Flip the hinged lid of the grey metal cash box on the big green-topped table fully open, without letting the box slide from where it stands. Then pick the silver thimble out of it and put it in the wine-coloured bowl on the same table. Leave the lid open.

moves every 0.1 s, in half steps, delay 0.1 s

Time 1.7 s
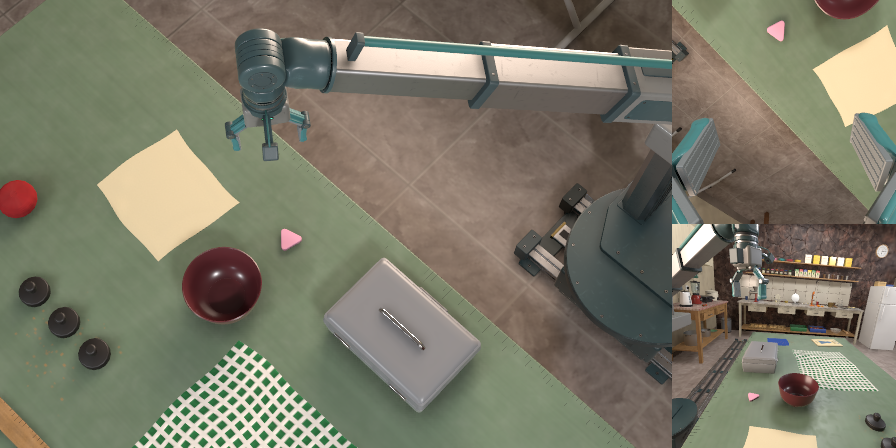C567 R466875446497600495401497483096e491827452

hold
R507512494497500501500
R516528487495502502500
R529554472489506507500
R545576459484508509500
R559592449479510511500
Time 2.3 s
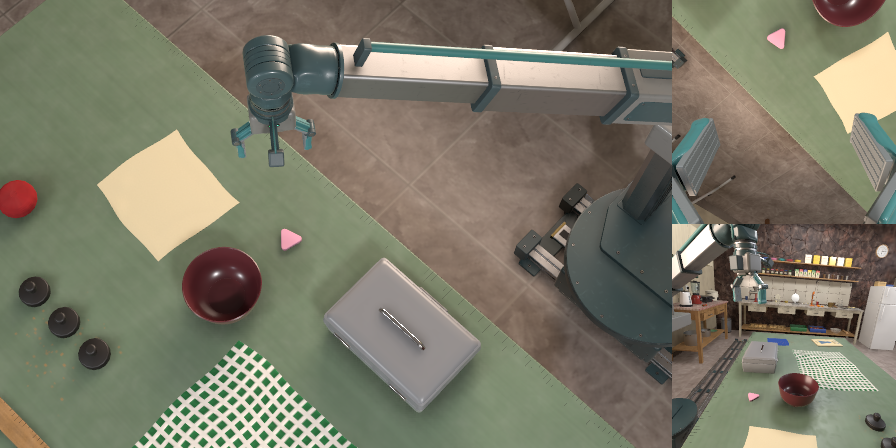C567 R469881444495600492401494485096e494830452

R570602443477512511500
R577602441472514511500
R584600439471516511500
R590598439469518508500
R594594441469520508500
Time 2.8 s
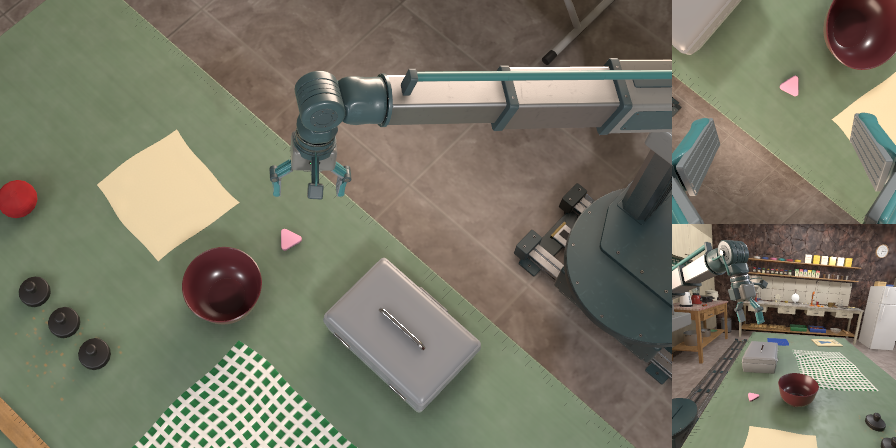C567 R483900433487596476401485495096e512850450

R598590440468522507500
R604584442466522507500
R611576447464524504500
R616572451463526503500
R619564454461528501500
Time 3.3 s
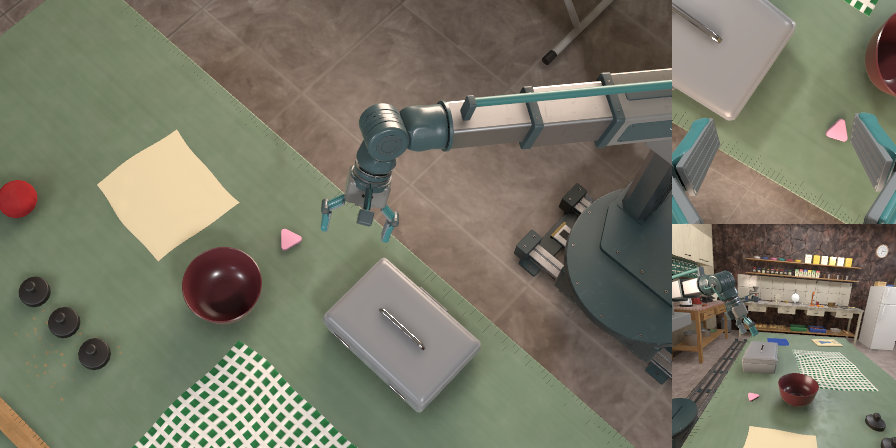C567 R503918421478588458403482514096e537870450

R624558458461530501500
R624550462460530498500
R626542469460532498500
R621534478462530494500
R612526485465530496500
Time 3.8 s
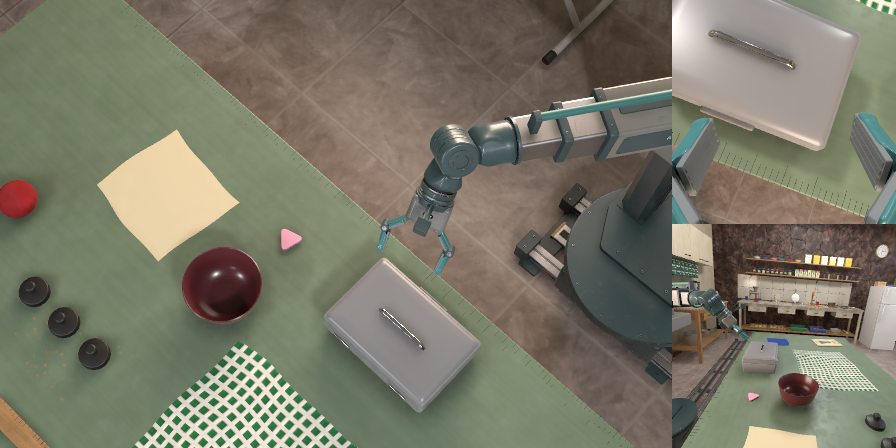C567 R527928413467574442408489538096e567886451

R593518489470524495500
R572512494478518496500
R546506497486512497500
R523504500
hold
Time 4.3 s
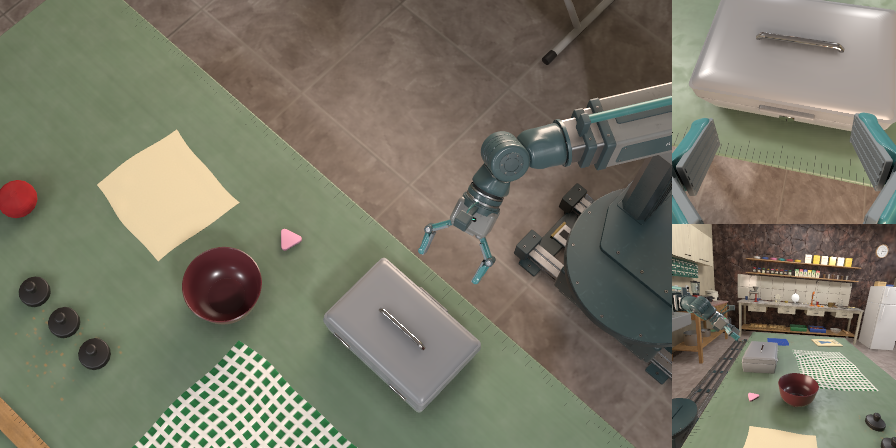C567 R543932411460565435415499552096e590894454

hold
hold
R496524494497508501495
R490550488494516504488
R483580481492526505500
R482594479489530507490
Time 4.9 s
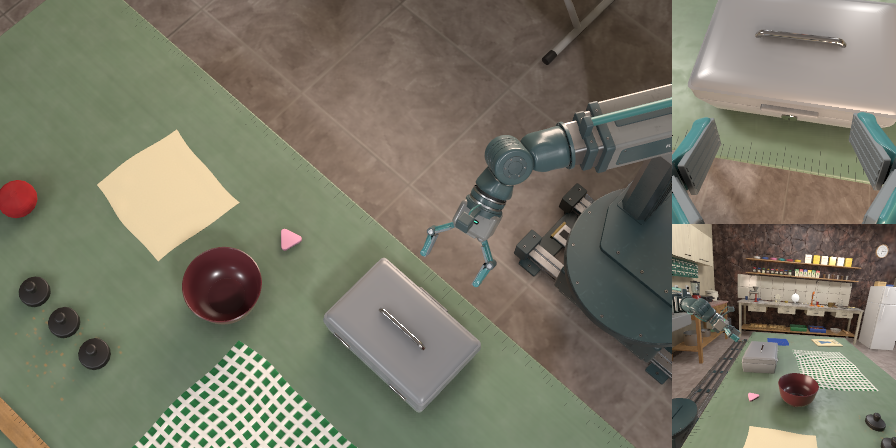C567 R543936410456563436418500557087e593901453

R486588480491528507500
R489574483493522506500
R490554486
R490542488
R493526491
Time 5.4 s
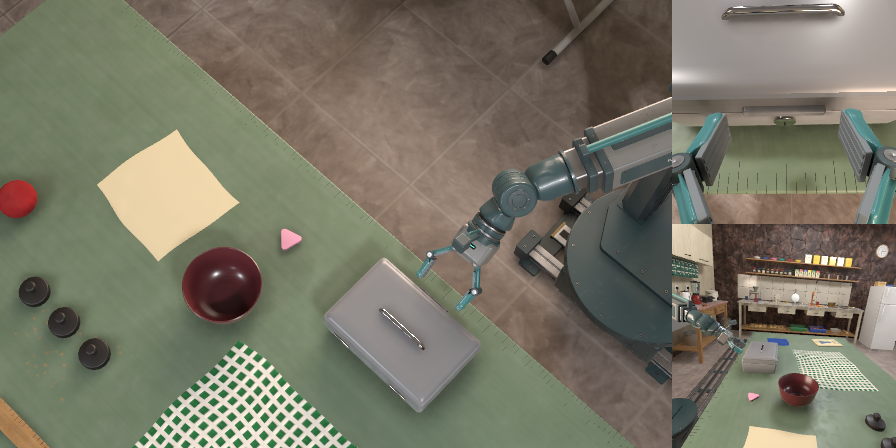C567 R540951407444557440427500568082e595913448

R496514494
hold
R500502500500500500481
hold
hold
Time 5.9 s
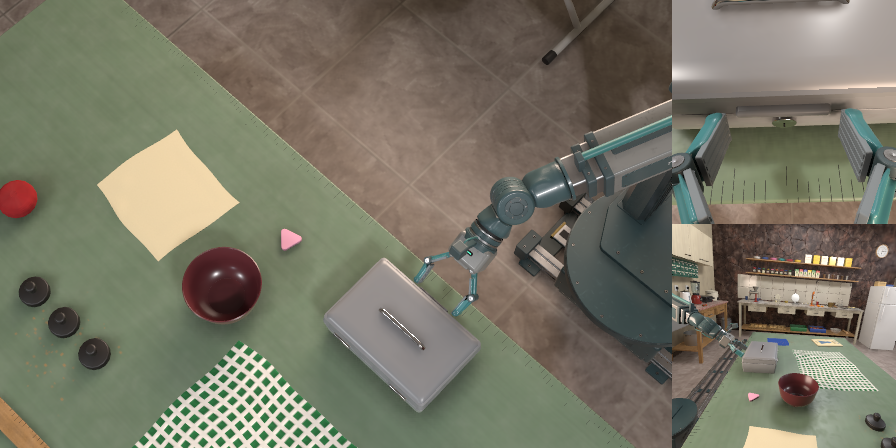C567 R539954406443557441428500569081e594916447

hold
hold
hold
R500500500500500500492
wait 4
R498480499503500497500
R496458499507500494500
R492430493510500491500
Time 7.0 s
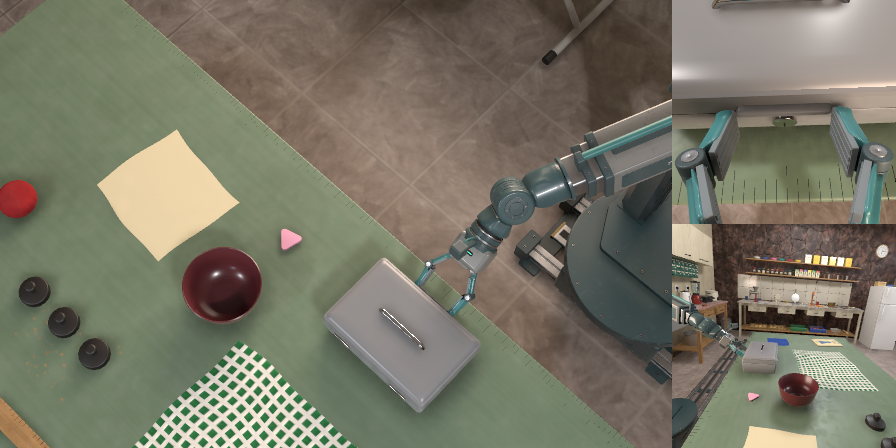C567 R539954406444558441428500569070e594915447

R486412486513500488500
R479400477516500487500
R469394469516500485500
R461394460519500483500
R451398452519500483500
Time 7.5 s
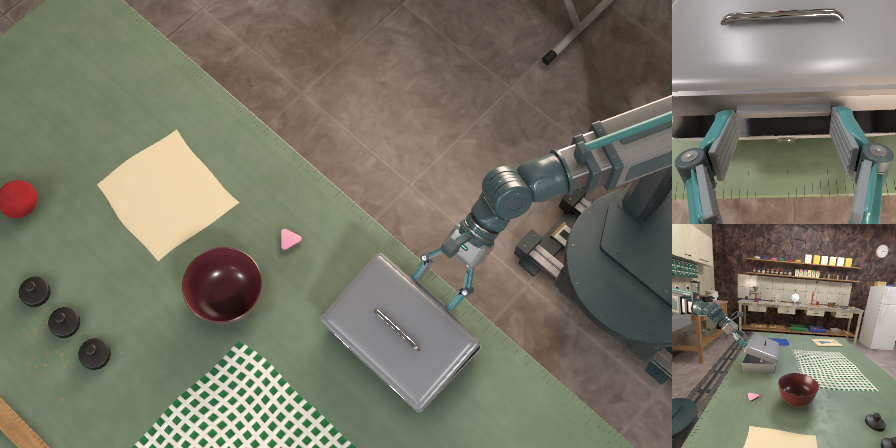C567 R537937403450568447427500569070e589898442

R444406443519502483500
R438414437519502483500
R432424430521500484500
R427434425520500482500
R421446418520500482500
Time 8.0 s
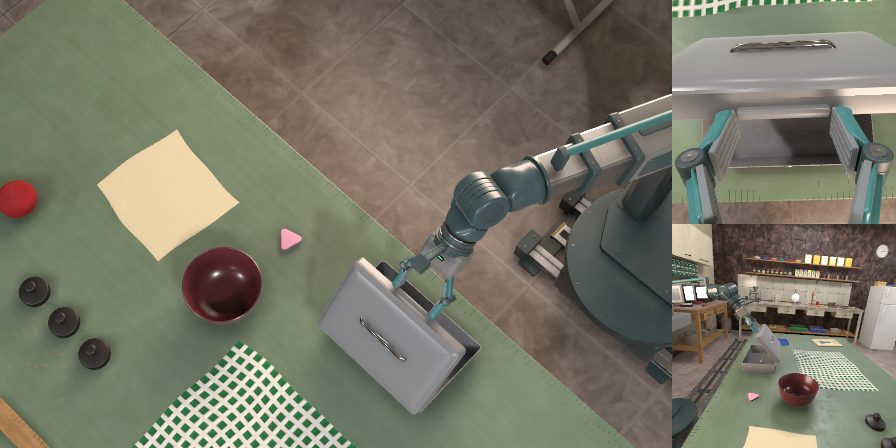C567 R527919392458580457428500569070e573877427

R418458415520500482500
R416472414520500482500
R418484415520500482500
R426496424517500483500
R436504432516500487500
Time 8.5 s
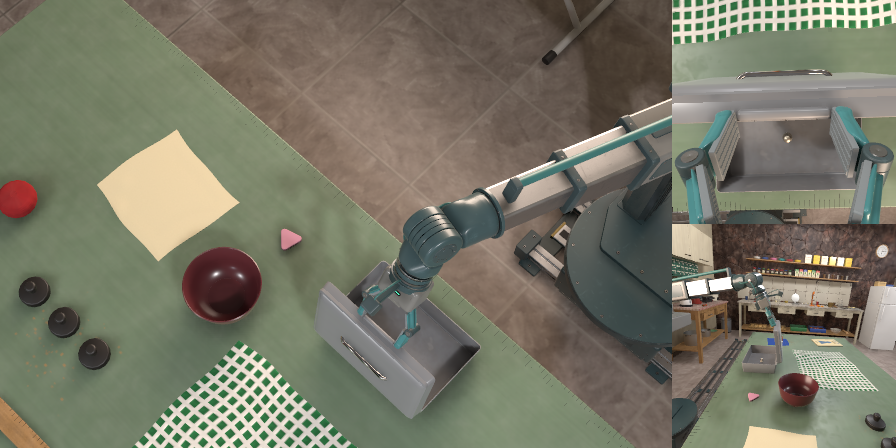C567 R511910376469589468428500569070e550864406

R449508447510500489500
R462508463507500492511
R479506477
R489504490
R497502497500500500500
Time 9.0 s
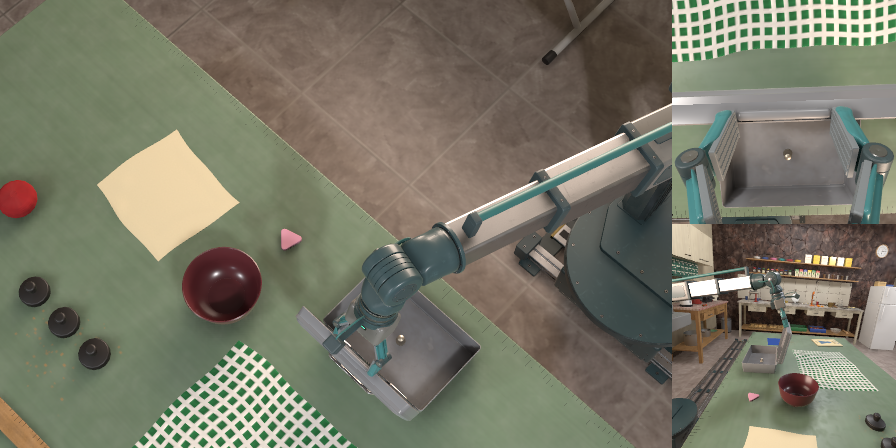C567 R501911366476594475428500569071e536862393

hold
hold
hold
hold
R515496516497500501500
R532496535494500504493
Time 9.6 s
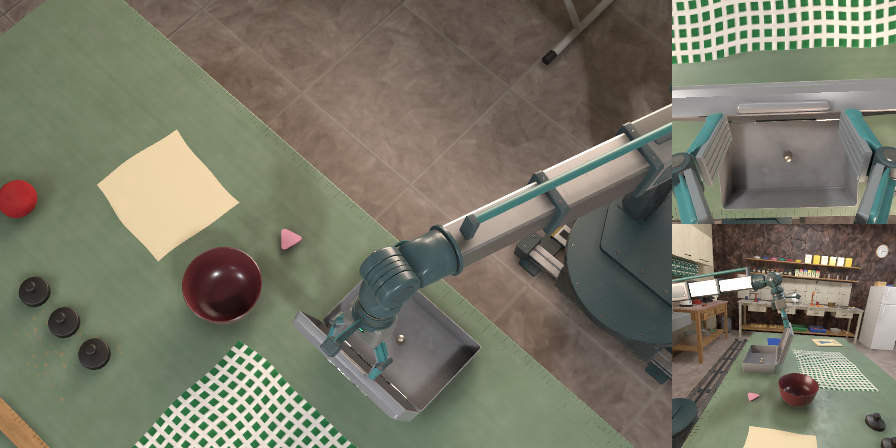C567 R501911366476594475428500569081e536863392

R553510558490500511500
R568530572483500517482
R574558576480500520500
R574576578475500523486
R574586578474500525500
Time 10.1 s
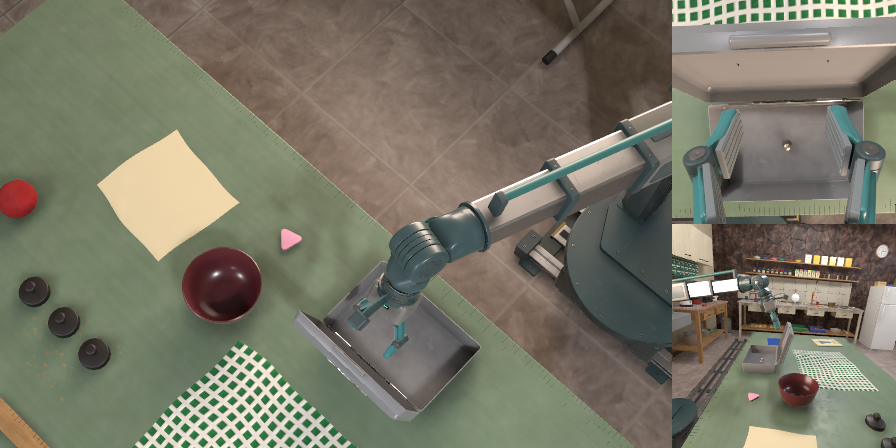C567 R511915376469590468428500569063e550868406

R573592575474500525484
R568596572474500525500
R558600562477500523500
R533604538483500517500
R510604512490500511500
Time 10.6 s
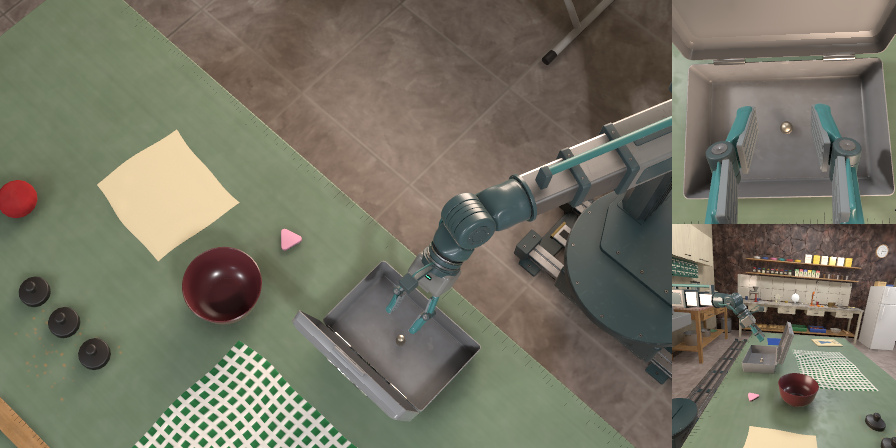C567 R524934390456576453428500569042e572891427

R492590493
R488568487
R491540490
R496520494
hold
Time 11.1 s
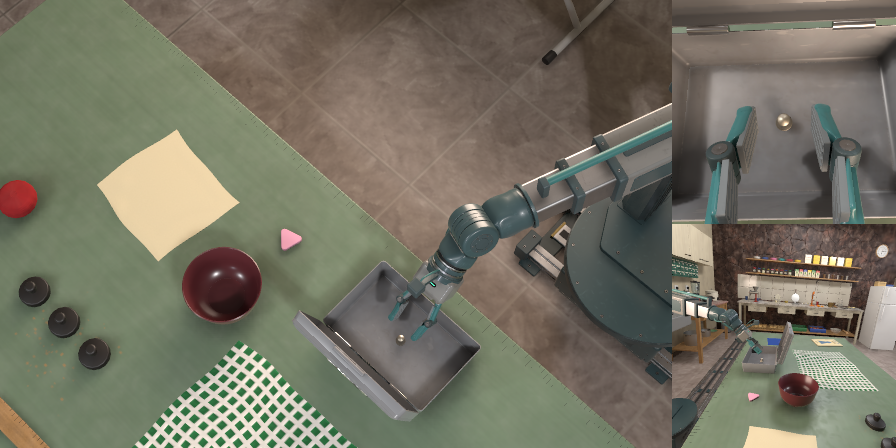C567 R525950391452572449428500569042e575906430

hold
hold
R497516497500500500497
R496530494500500500494
R493544491
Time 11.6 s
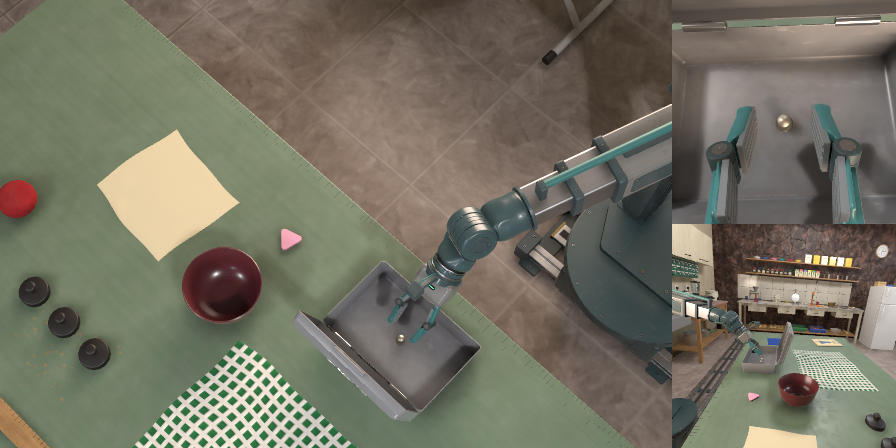C567 R524952390452572450428500569041e574907429

R493550491500500500496
R493548491
R494542493
R496528494
hold
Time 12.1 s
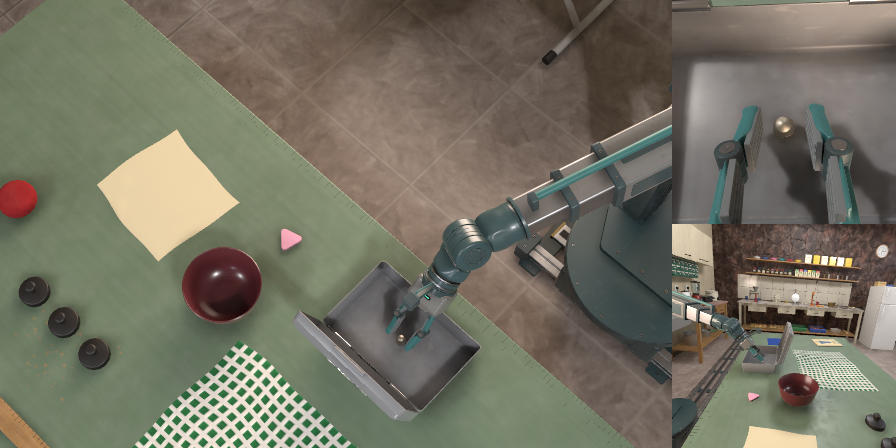C567 R523961389452572450427500569034e573915428

hold
R500502500500500500479
hold
hold
hold
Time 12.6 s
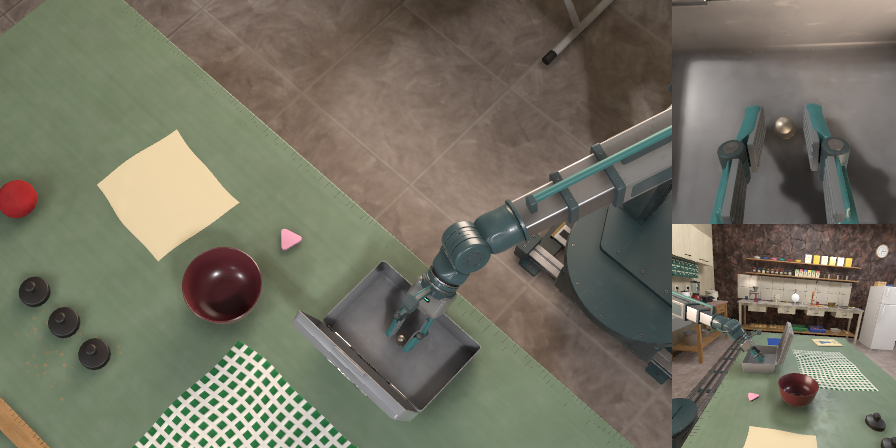C567 R523962388452572449427500569025e572917427

hold
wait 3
R505478504
R507454509
R511420517
R506400524500502500500
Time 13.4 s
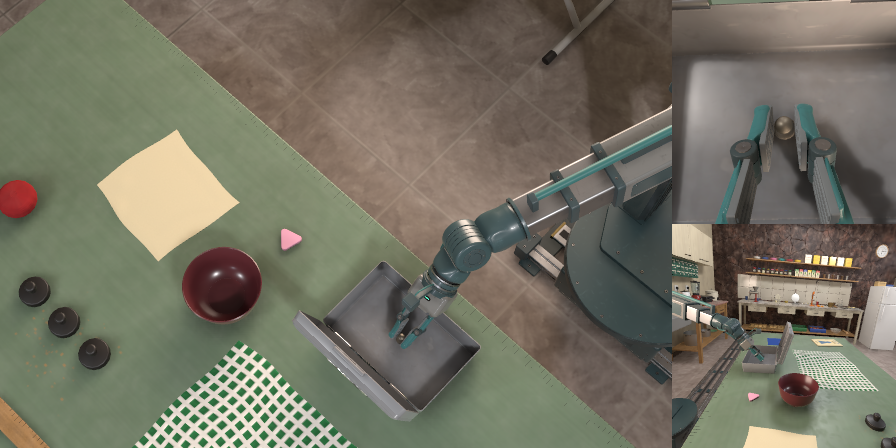C567 R523959389452572450428500569017e573914428

R477400534
R444414541500504500500
R408436547499506502500
R388454551499506502500
R377464551499508502500
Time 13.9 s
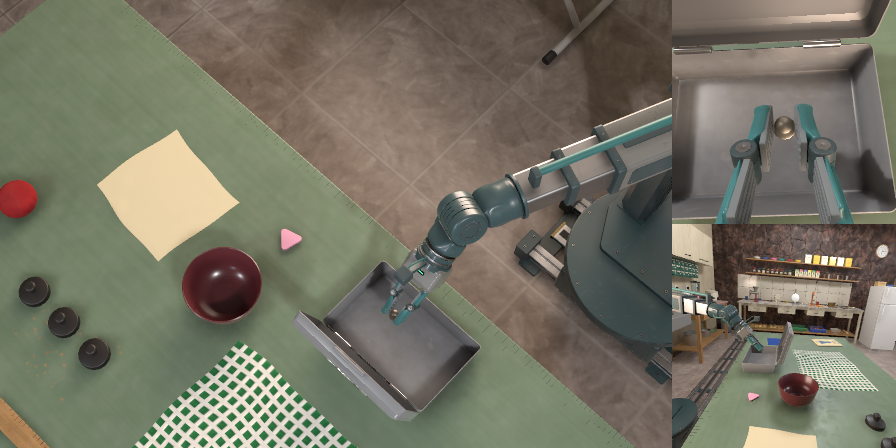C567 R517942395451572450429500570017e568900433

R373470550
R372474547497508501500
R369478544497508501500
R367482539499508502500
R364486533499508502500
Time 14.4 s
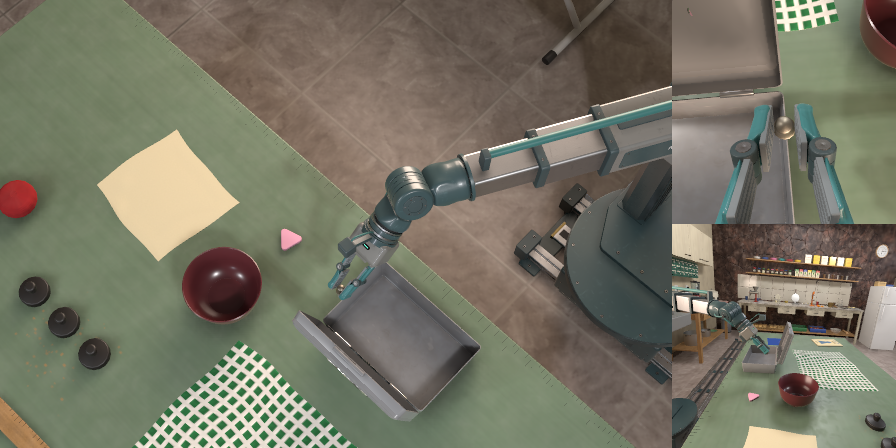C567 R493936405449571452432500573017e546895439

R364492527499508502500
R364496523
R363498518499506502500
R362500516499508502500
R371502515
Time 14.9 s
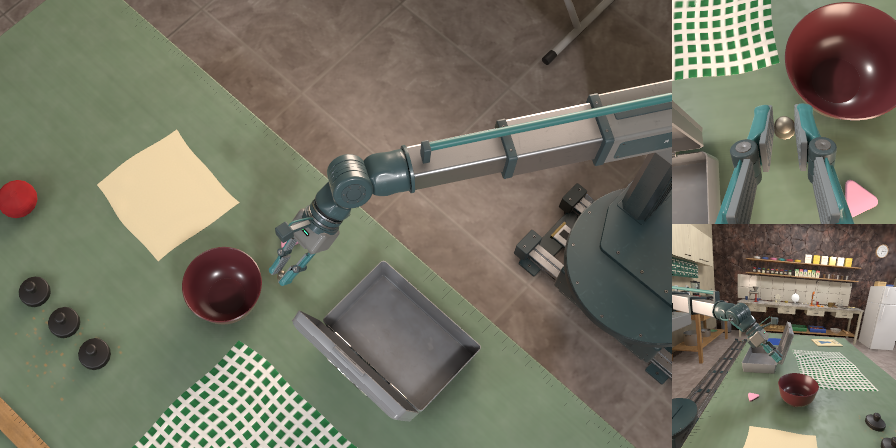C567 R466934410446570454435500576017e521894442

R383502511499506502500
R407502509499506502500
R431500507
R460500505
R480500503
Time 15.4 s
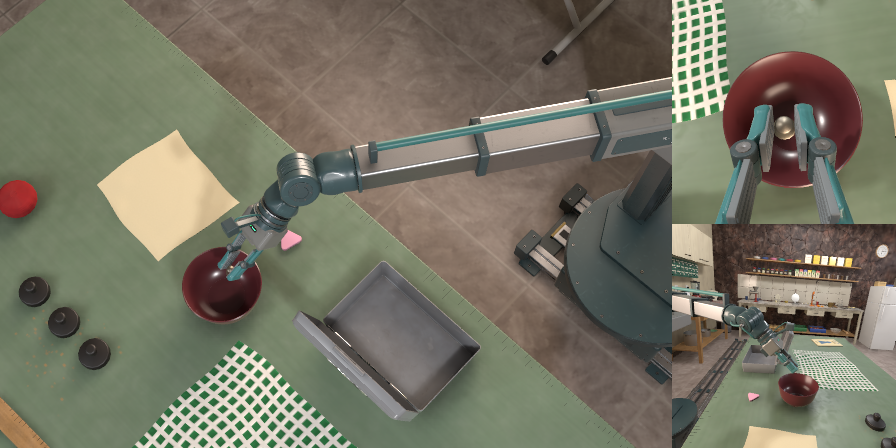C567 R444934413443570456439500579017e500894442

hold
hold
hold
R501516498505500493500
R499536497512500485500
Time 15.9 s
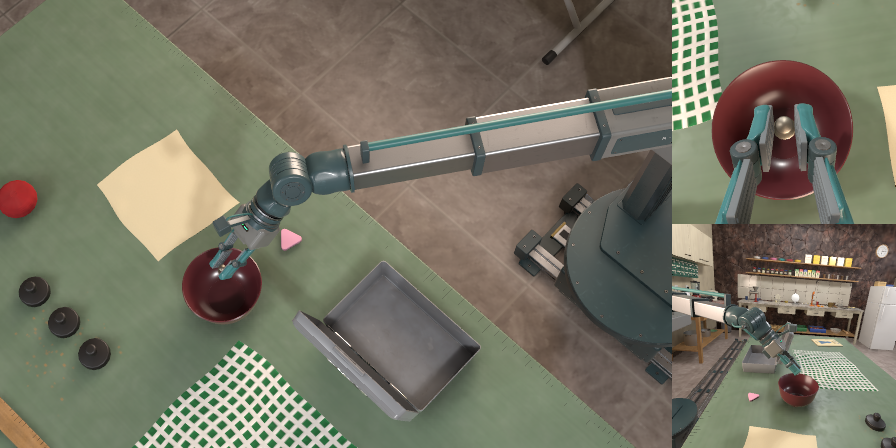C567 R441934413443570456439500579017e498895443

R498560495520500475500
R496578492524500470500
R493588489520500473500
R490590488516500480500
R490580488509500488500
